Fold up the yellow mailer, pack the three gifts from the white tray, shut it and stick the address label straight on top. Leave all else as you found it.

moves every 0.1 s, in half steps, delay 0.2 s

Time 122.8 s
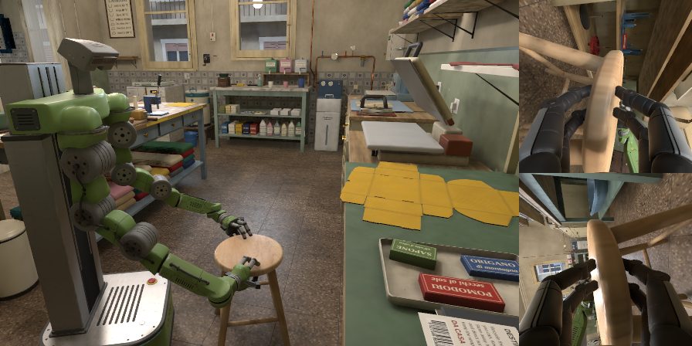C519 R490697524542525587489597478025t518482645i518523647m482524647r482482645e399639478 L481697580567524430517403483025t518518645i518476647m482476646r482517645e381638594

R499478497 L498478503
R499484497
hold
L499490502
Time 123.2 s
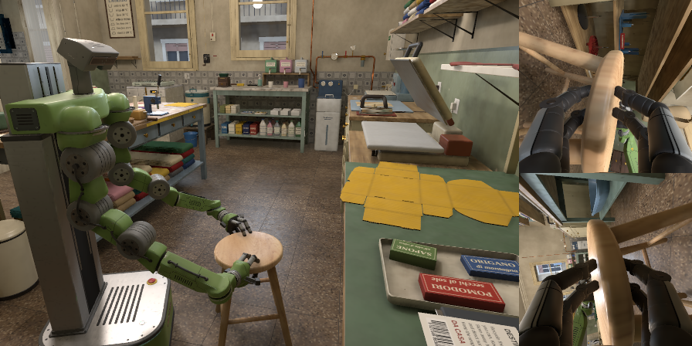C519 R490693524542525587489597478025t518483645i518524647m482524647r482483645e398638478 L481693580568524430517403483025t518517645i518476647m482476646r482517645e380637593

B504500506
B510500516
B518500528
B525500538
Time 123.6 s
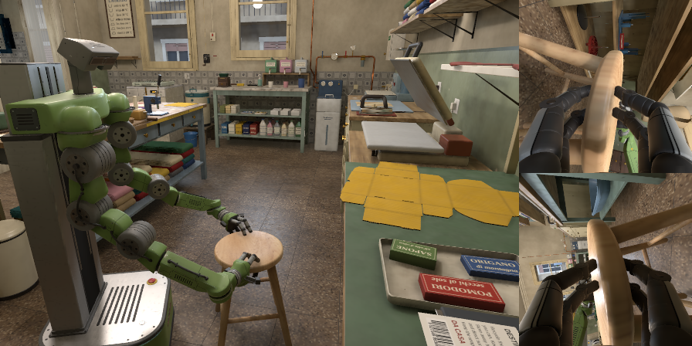C519 R491692525541524588489597478025t518483645i518524647m482524647r482483645e400637479 L481692581568524431517403483026t518517645i518476647m482476646r482517645e380637594

B532500549
B538501558
B543501567
B547502573
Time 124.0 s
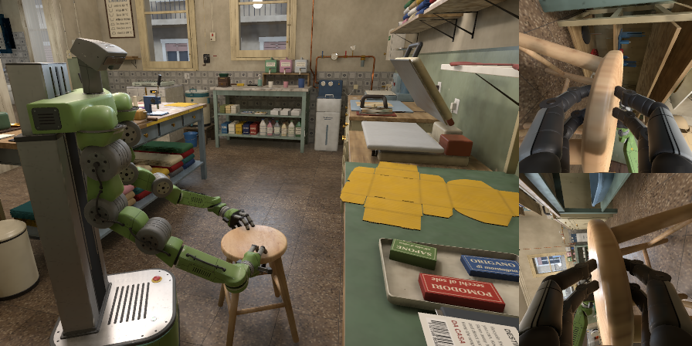C519 R501693545531524592492597477025t518483645i518524647m482524647r482483645e418637490 L485693599576524440519403485026t518517645i518476647m482476647r482517645e383637601

R498492499501500498500 B551502579
B553502582
Lt500478490r500468483 B554502584
R498490496 B554503583
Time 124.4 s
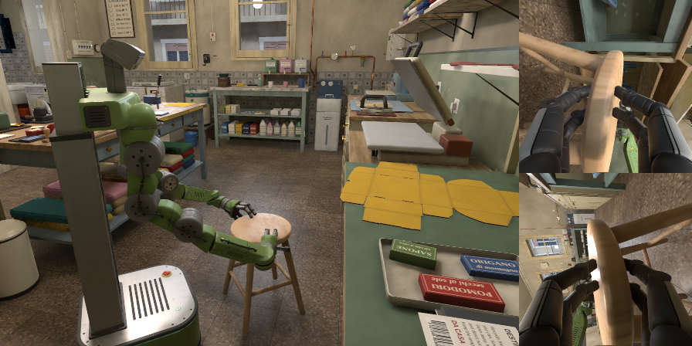C519 R513693583511524596497597476025t518483645i518524647m482524647r482483645e445638512 L486693633587524457522403489025t518517645i518476647m482476647r482517645e386637613

B553503582
B551502579
B547501574
B543501567
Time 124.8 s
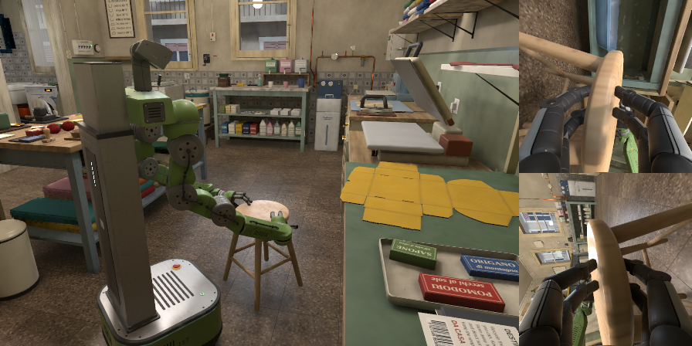C519 R516693627488524596503597476025t518483645i518524647m482524647r482483645e466638542 L478693669595524479523403495026t518518645i518476647m482476647r482517645e386637627

B538501559
B532501550
B525500539
B518500528
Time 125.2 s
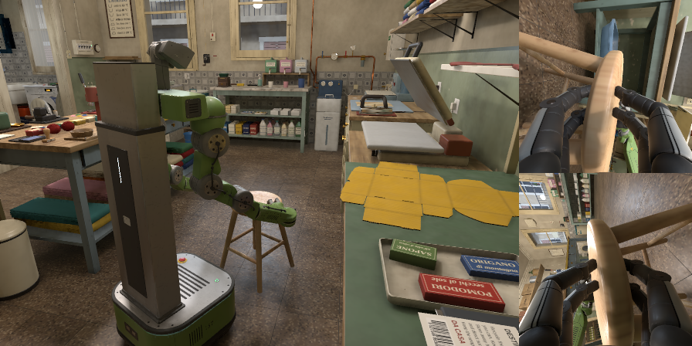C519 R512693662470524592507597477025t518483645i518524647m482524647r482483645e477638567 L466693696597524497524403499026t518518645i518476647m482476647r482517645e384637636

Li500542477m500542477r500469483 B511500516
hold
hold
hold
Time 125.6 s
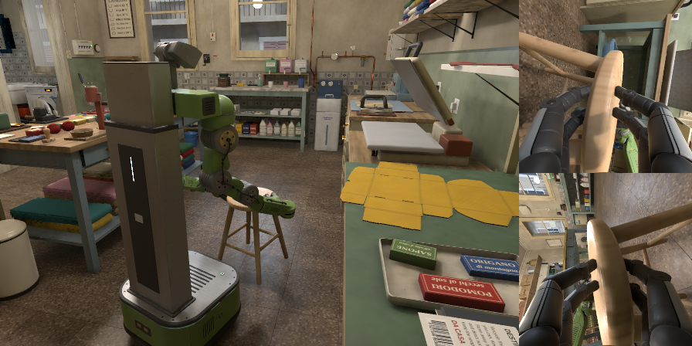C519 R508693675464524590509597478025t518483645i518524647m482524647r482483645e480638575 L460693706597524504524403501026t518518645i518476646m482476646r482517645e383637639

hold
hold
hold
hold
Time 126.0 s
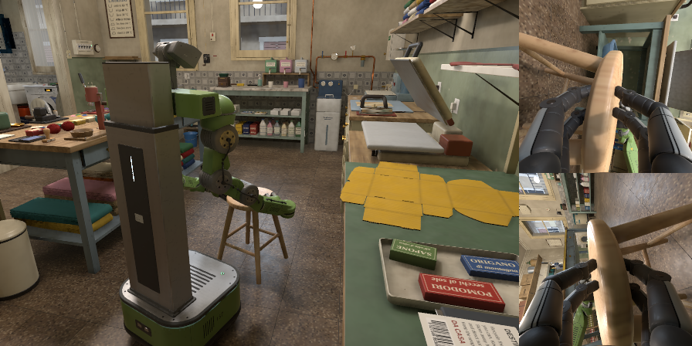C519 R508693674464524590509597478025t518483645i518524647m482524647r482483645e480638575 L461693705597524503524403501026t518518645i518476646m482476646r482517645e383637639

R499498497 L497498498
R499506497 L497508498
R499514497 L497514498
R499512497 L498512499
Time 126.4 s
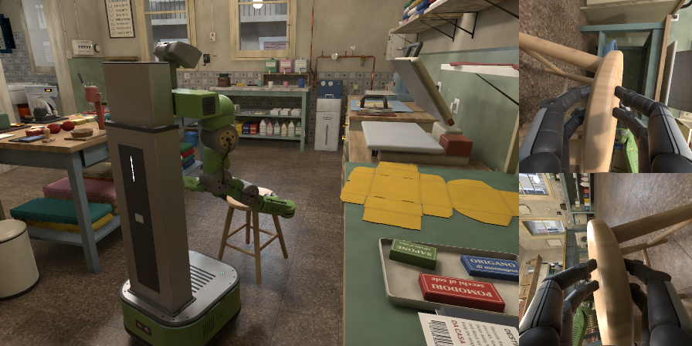C519 R508694675464524590509597478025t518483645i518524647m482524647r482483645e481638576 L461694705597524503524403501026t518518645i518476646m482476646r482517645e383637640

R499510497 L498510499
R499508494 L499508497
Lt500478491i500543476m500543476r500468484
R498506492 L497504493
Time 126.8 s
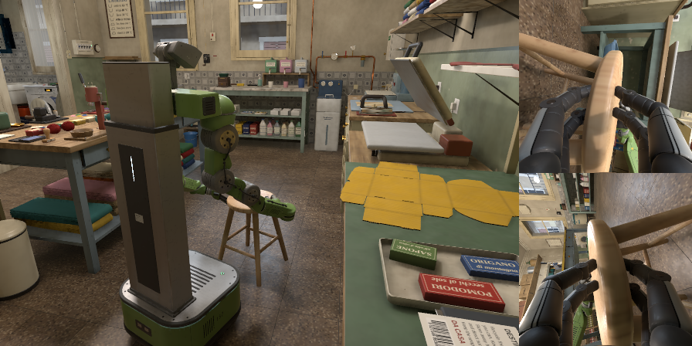C519 R508697675464524590509597478025t518482645i518524647m482524647r482482645e482639577 L461697706597524504524403501026t518518645i518476646m482476646r482518645e383638642

hold
R497504491 Lt500477490i500543475m500542476r500467483
R495510489t500519492i500468486m500468486r500528486 L498506492t500482493i500534483m500534484r500474488
Rt500507498i500488497m500488497r500510497 Lt500494498i500513496m500512496r500490497
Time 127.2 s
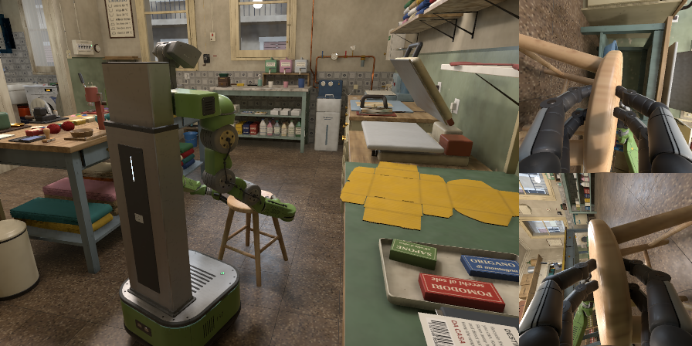C519 R508697676464523590509597478025t518482645i518523647m482523647r482482646e483639578 L461697706597523504523403501026t518519646i518477646m482477646r482519646e383638643

Rt500500499i500501500m500501500r500501500 Lt500501500i500499500m500499500r500500501
R497508491t500500499i500502500m500502500r500500499 L499506490t500501500i500499500m500499500r500501500
Rt500499499i500502500m500502500r500500499 Lt500502500i500499500m500499500r500501500
Rt500499500i500502500m500502500r500499500 Lt500502500i500499500m500499500r500502500
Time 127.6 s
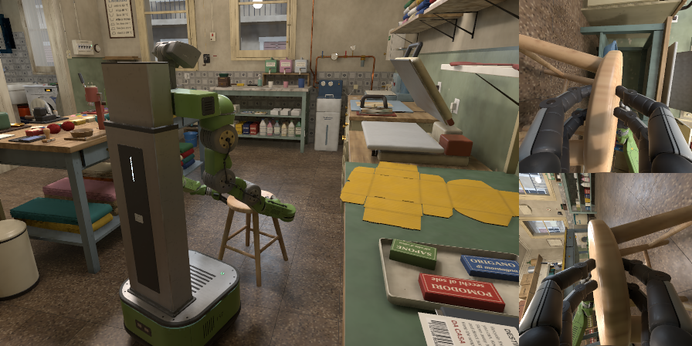C519 R508698675464523590509597479029t518480646i518524647m482524647r482479647e483639578 L460698707597523504523403500029t518520646i518475647m482475646r482520647e384638643

Rt500495500i500505500m500505500r500494500 Lt500506500i500495500m500495500r500506500
Rt500488501i500510500m500510500r500487500 Lt500513500i500490500m500489500r500513500
Rt500480500i500514500m500514500r500480499 Lt500520499i500485500m500485500r500520499
Rt500483500 Lt500514500m500488500r500516499
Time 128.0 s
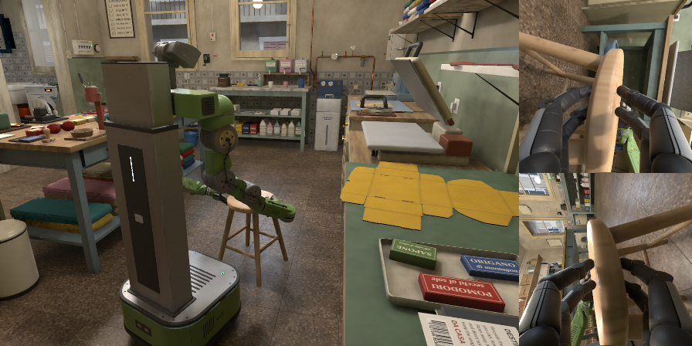C519 R509698675464523590509597478035t518476646i518527647m482527647r482476647e483639577 L461698706597523504523403500035t518524647i518474647m482474647r482524647e384638643

Rt500492500r500492500 Li500493500m500493500r500508500
Lt500501500
Rt500501501
Rt500501500r500501500 Lr500499500
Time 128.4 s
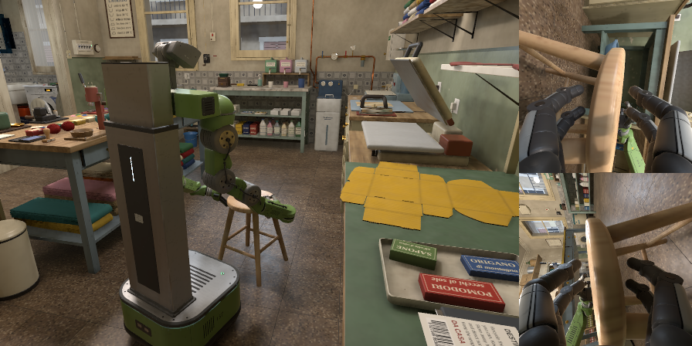C519 R508699674464524590509597478067t518458646i518540647m482540647r482458646e483639577 L461699705597524503524403501066t518542646i518460647m482459647r482542647e384638643

Rt500501500
hold
R499498497 L498498499
R504498491 L491498499
R508496481 L479496498
R508496477 L474496499
R512496472 L469498499
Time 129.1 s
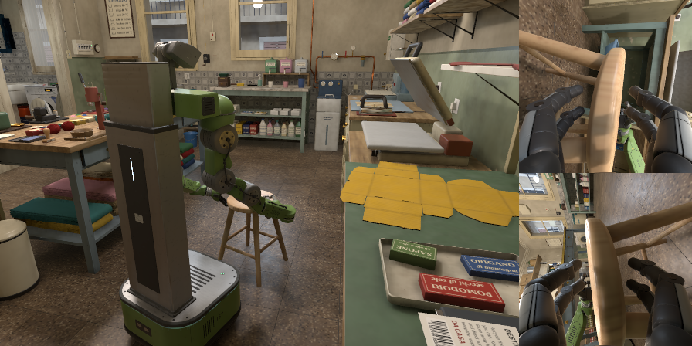C519 R509699673464524590509597478066t518459647i518541647m482540647r482459646e483639577 L459699705597524503524403501066t518541646i518460647m482459647r482541647e383638642

R518498455 L452498497
R527498434 L428498496
R530500422 L417498495
R530498426 L420498497
